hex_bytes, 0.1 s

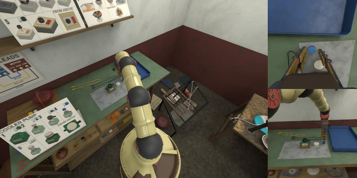R -138 873 859, 0 100 0, 63 0 -78, 48. Camera 926, 0 78 62, 100 0 0

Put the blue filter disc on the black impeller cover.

8097FD842800800800A2A
